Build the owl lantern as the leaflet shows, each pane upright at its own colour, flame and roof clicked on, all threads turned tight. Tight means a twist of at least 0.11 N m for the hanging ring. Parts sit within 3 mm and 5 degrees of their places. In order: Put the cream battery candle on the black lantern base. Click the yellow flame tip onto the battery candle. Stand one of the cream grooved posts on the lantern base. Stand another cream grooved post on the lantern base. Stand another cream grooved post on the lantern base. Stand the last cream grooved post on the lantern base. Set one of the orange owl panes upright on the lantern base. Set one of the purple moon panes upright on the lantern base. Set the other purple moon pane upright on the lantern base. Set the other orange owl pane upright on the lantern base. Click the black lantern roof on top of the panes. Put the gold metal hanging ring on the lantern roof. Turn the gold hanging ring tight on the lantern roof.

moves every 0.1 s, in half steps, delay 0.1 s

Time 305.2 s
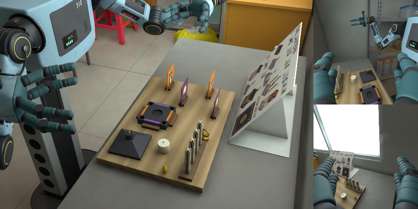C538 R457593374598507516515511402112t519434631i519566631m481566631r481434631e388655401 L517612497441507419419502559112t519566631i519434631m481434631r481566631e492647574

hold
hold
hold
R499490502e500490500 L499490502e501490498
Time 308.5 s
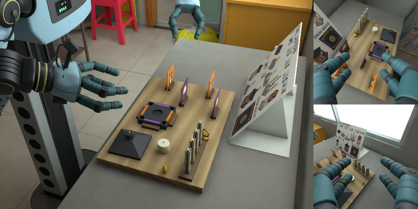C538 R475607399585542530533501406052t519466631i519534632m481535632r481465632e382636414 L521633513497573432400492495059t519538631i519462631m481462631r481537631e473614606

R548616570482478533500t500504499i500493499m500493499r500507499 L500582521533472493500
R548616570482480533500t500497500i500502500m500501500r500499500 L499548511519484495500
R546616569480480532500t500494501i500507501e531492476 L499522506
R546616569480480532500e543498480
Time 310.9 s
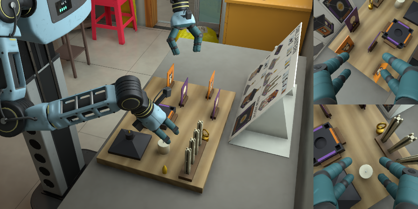C538 R500671435539587531563500422049t519467631i519533631m481532631r481468631e404637414 L521649518512586451403500475060t519538631i519462631m481462631r481538631e471614607

R497504501
R499508502
R501512503
R501514503
R501514503
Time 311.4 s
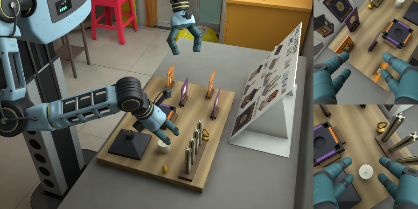C538 R501673435538587531563500422049t519467631i519533631m481532631r481468631e404637414 L521649518512586451403500475060t519538631i519462631m481462631r481538631e471614607

R501514503
R499514502
R500514500
R500514500
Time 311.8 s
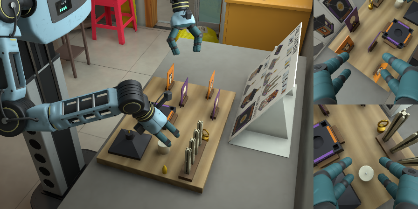C538 R501675436538587531563500422049t519467631i519533631m481532631r481468631e404638415 L521649518512586451403500475060t519538631i519462631m481462631r481538631e471614607

R501514503
R501514503
R501514503
R501514503
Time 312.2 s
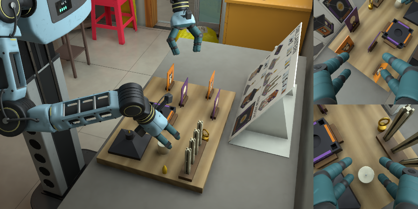C538 R501678436538587531563500423049t519467631i519533631m481532631r481468631e404638415 L521649518512586451403500475060t519538631i519462631m481462631r481538631e471614607

R501512503
R499512502
R500514500
R500514500
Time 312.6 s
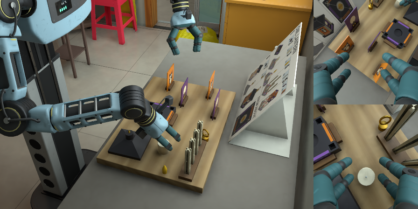C538 R502680436538587531563500423049t519467631i519533631m481532631r481468631e404638416 L521649518512586451403500475060t519538631i519462631m481462631r481538631e471614607

R502514501
R499510502
R499506502
hold
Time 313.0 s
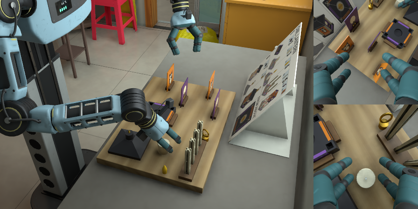C538 R502682436539587531563500422049t519467631i519533631m481532631r481468631e404638416 L521649518512586451403500475060t519538631i519462631m481462631r481538631e471614607

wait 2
Rm500490500r500510500
Rm500490502r500510502
Rm500490501r500510501
Rm500489501r500511501
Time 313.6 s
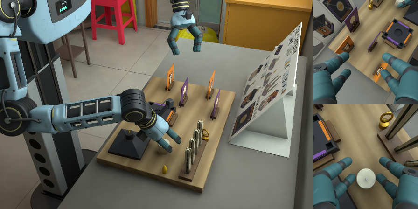C538 R502682436539587531563500422049t519467631i519533631m481526631r481474631e404638416 L521649518512586451403500475060t519538631i519462631m481462631r481538631e471614607

Rm500488500r500512500
Rm500488499r500512499
Rm500486498r500514498
hold
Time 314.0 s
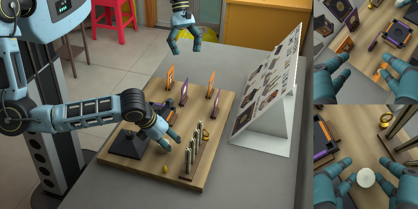C538 R502682436539587531563500422049t519467631i519533631m481524634r481476634e404638416 L521649518512586451403500475060t519538631i519462631m481462631r481538631e471614607

hold
R497488501
R497474505e504502502
R494460527e502504508
R491454554e505508516
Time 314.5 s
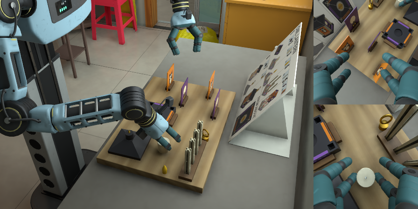C538 R502680437538587531563500423049t519467631i519533631m481524635r481476635e404638416 L521650518512586451403500475060t519538631i519462631m481462631r481538631e471614607

R486456588e505512528
R482462611e506516538
R480470626e509518546 L497500501
R479478633e510518551
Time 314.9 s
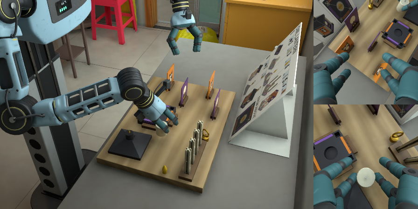C538 R500673451539587531563500422049t519467631i519533631m481524635r481476635e405640420 L521649518512586451403500475060t519538631i519462631m481462631r481538631e471614607

R478490630e510518556
R480500619e513512543
R485512590e510506524
R490520556e507500504
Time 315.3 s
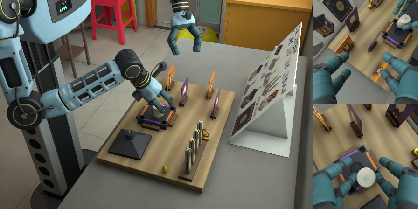C538 R498672471539587531563499422049t519467631i519533631m481523635r481477635e406643428 L521650518512586451403500475060t519538631i519462631m481462631r481538631e471614607

R493518526
hold
hold
hold
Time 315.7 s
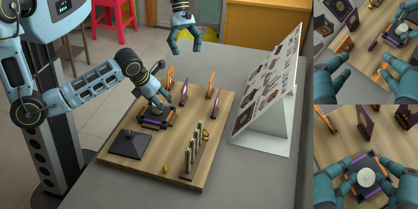C538 R497675476539587531563500422049t519467631i519533631m481523634r481477634e407643429 L521650518512586451403500475060t519538631i519462631m481462631r481538631e471614607

hold
R496502498 L497498501502500501500
R496504498
R496508498
R496510498
R498512499
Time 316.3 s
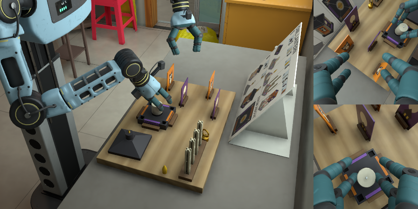C538 R497675476539587531563500422049t519467631i519533631m481523634r481477634e407643428 L521650518512587452403500475060t519538631i519462631m481462631r481538631e472614607

R498514499
R498514499
R498512499
R498508499
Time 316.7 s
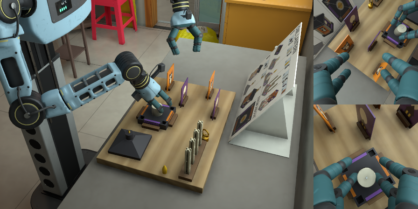C538 R497678476538587531563500423049t519467631i519533631m481522634r481478634e406643428 L521650518512587452403500475060t519538631i519462631m481462631r481538631e472614607

hold
hold
Rm500497499r500503499
Rm500515500r500485500
Rr500484500
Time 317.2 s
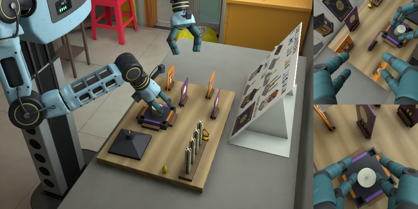C538 R497678476539587531563500422049t519467631i519533631m481522634r481478634e406643428 L521650518512587452403500475060t519538631i519462631m481462631r481538631e472614607

Rm500516500r500484500
Rm500508498r500493498
Rm500500498r500500498 L496498498
Rm500498498r500503498
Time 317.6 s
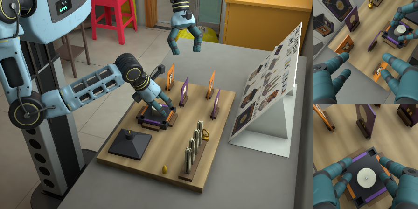C538 R497679476539587531563500422049t519467631i519533631m481538634r481462634e406643428 L521650518512587452403500475060t519538631i519462631m481462631r481538631e472614607

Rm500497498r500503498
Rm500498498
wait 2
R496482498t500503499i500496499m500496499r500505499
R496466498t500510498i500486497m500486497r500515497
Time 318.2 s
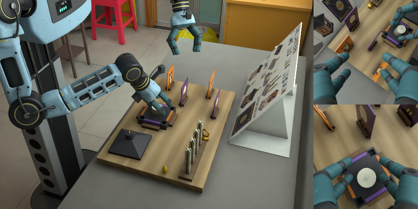C538 R497679476539587531563500422049t519468631i519533631m481534631r481466631e406643428 L521650518512587452403500475060t519538631i519462631m481462631r481538631e472614607

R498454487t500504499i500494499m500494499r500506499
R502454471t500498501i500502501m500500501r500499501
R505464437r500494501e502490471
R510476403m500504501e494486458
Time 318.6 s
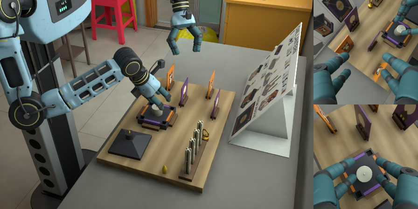C538 R497672474539587531563500422040t519471631i519527630m481528630r481472631e407642427 L521650518512587452403500475060t519538631i519462631m481462631r481538631e472614607

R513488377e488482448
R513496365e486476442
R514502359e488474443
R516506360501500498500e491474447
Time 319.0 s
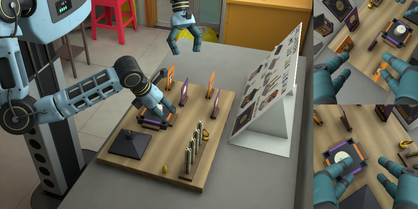C538 R499670452538587531563500423045t519469631i519531631m481531631r481469631e405639417 L521649518512587452403500475060t519538631i519462631m481462631r481538631e472614607

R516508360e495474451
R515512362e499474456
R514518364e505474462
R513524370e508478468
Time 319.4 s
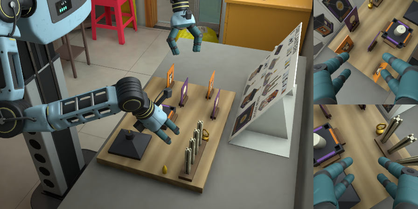C538 R501672432539586532564500423045t519469631i519531631m481531631r481469631e404636411 L521649518512587452403500475060t519538631i519462631m481462631r481538631e472614607

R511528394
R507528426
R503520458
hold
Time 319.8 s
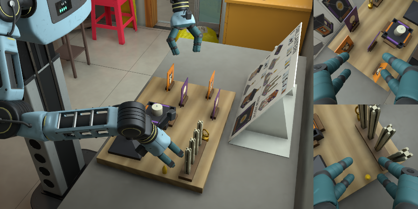C538 R503676415539586533563501423045t519469631i519531631m481531631r481469631e405632406 L521649518512587452403500475060t519538631i519462631m481462631r481538631e472614607

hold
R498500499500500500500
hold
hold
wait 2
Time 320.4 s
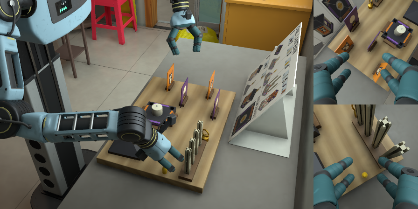C538 R503677414539586532563500423045t519469631i519531631m481531631r481469631e406632406 L521649518512587452403500475060t519538631i519462631m481462631r481538631e472614607

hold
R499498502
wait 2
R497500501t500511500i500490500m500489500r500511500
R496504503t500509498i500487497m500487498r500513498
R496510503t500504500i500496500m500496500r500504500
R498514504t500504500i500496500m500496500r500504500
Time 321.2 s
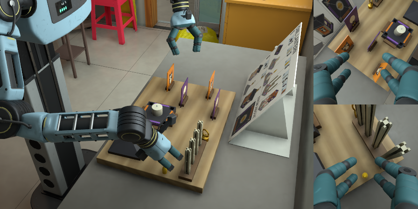C538 R503678414539586532563500423029t519477630i519522630m481522630r481478630e406632406 L521649518512587452403500475060t519538631i519462631m481462631r481538631e472614607

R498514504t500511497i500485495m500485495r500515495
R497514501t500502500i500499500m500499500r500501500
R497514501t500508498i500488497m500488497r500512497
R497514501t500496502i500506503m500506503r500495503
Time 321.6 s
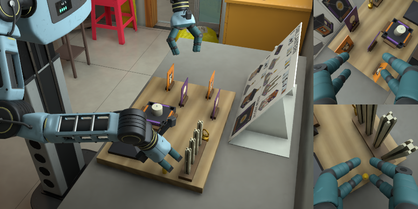C538 R503680415539586532563500423017t519483630i519515629m481515629r481484629e406633407 L521649518512587452403500475060t519538631i519462631m481462631r481538631e472614607

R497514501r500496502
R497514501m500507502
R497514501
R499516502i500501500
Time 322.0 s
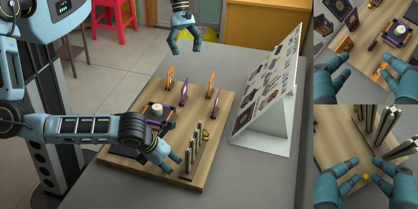C538 R503683415539586532563500423023t519480631i519520631m481520631r481481631e406633407 L521649518512587452403500475060t519538631i519462631m481462631r481538631e472614607

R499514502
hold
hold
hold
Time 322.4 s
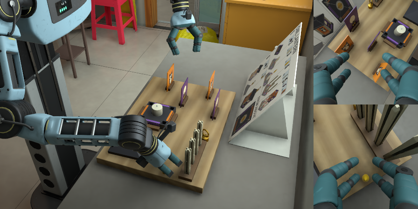C538 R503685415539586532563500423024t519480631i519520631m481520631r481480631e406633408 L521649518512587452403500475060t519538631i519462631m481462631r481538631e472614607

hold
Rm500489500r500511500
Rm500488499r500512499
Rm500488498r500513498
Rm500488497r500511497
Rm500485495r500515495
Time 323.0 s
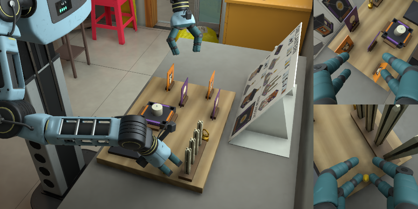C538 R503685415539586532563500423024t519480631i519520631m481513631r481487631e406633408 L521649518512587452403500475060t519538631i519462631m481462631r481538631e472614607

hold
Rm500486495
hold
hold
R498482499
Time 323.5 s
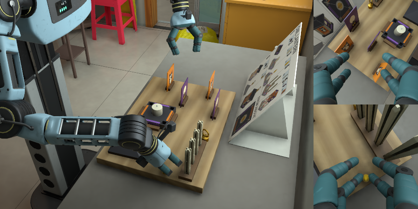C538 R503685415539586532563500423024t519480631i519520631m481513632r481488632e406633408 L521649518512587452403500475060t519538631i519462631m481462631r481538631e472614607

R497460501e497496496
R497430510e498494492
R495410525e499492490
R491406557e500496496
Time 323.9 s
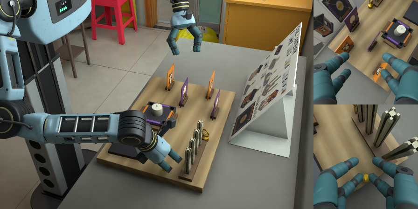C538 R503680415539586532563500423024t519480631i519520631m481513632r481488632e405633407 L521649518512587452403500475060t519538631i519462631m481462631r481538631e472614607

R489416590e502504505
R486436620e505514519
R485454635e510520531
R482470643e512524541
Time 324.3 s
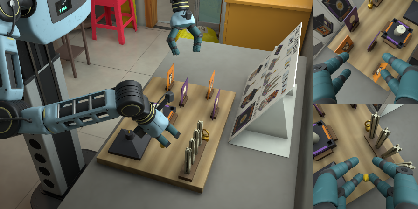C538 R502665430539587532563500422024t519480631i519520631m481513632r481488632e406634409 L521650518512587452403500475060t519538631i519462631m481462631r481538631e472614607

R482482648e515526547
R482492648e518528554
R482500648e520528559
R482510643e518528563
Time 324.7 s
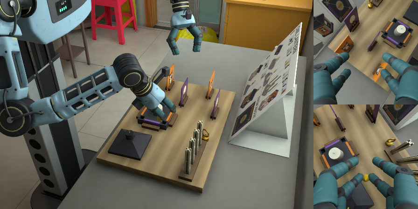C538 R500662451539587531563500422024t519480631i519520631m481512632r481488632e407637414 L521650518512587452403500475060t519538631i519462631m481462631r481538631e472614607

R483518634e515524563
R485526601e507518550
R488530567e499512534
R493522533
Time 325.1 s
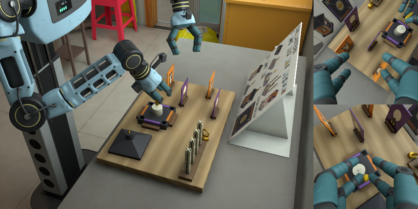C538 R498665472539587532563500423024t519480631i519520631m481512632r481488632e410641424 L521649518512587452403500475060t519538631i519462631m481462631r481538631e472614607

hold
hold
hold
hold
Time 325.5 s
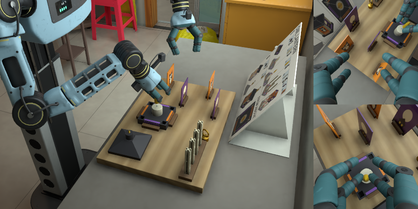C538 R497668477539586532563500423024t519480631i519520631m481512632r481488632e410642426 L521650518512587452403500475060t519538631i519462631m481462631r481538631e472614607

hold
hold
R497500496
hold
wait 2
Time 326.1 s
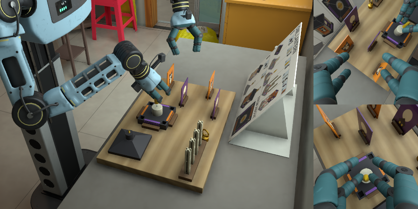C538 R497668476539586532563500423024t519480631i519520631m481512632r481488632e410642426 L521650518512587452403500475060t519538631i519462631m481462631r481538631e472614607

R498504499
R500508500
R500510500
R500510500
R498508499
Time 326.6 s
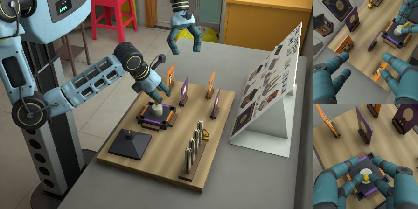C538 R497669476539586532563500423024t519480631i519520631m481512632r481488632e410642426 L521650518512587452403500475060t519538631i519462631m481462631r481538631e472614607

R498508499
hold
hold
hold
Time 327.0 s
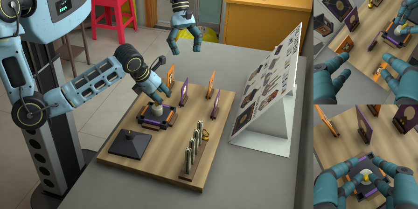C538 R498670477539586532563500423024t519480631i519520631m481512632r481488632e409642426 L521649518512587452403500475060t519538631i519462631m481462631r481538631e472614607

R498504499
R498506499
R498510499
R496510498
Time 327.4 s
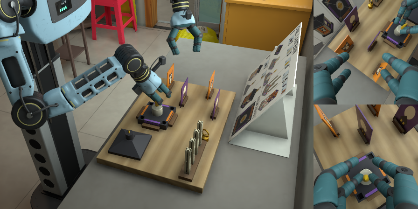C538 R498671477539586532563500423024t519480631i519520631m481512632r481488632e409642426 L521650518512587452403500475060t519538631i519462631m481462631r481538631e472614607

R496512498
R496514498
R498516499
R498516499
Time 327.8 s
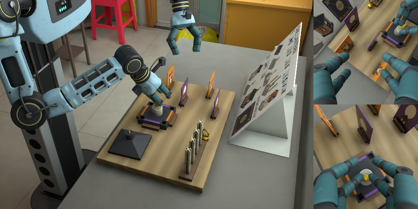C538 R497672477539586532563500423024t519480631i519520631m481512632r481488632e409642426 L521649518512587452403500475060t519538631i519462631m481462631r481538631e472614607

hold
hold
R498502499
R498496499
